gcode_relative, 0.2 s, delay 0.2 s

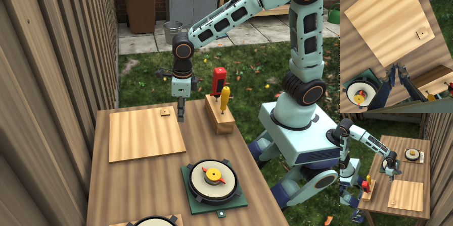R 454 -50 985, 0 0 -100, -29 -96 0, 10. Base. Camera 609 643 1603, -12 -75 -65, -99 17 -1

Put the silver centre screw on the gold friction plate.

G91 G1 X-11.3 Y43.7 Z1.0 A0.2 B-0.2 C2.0 S0.0
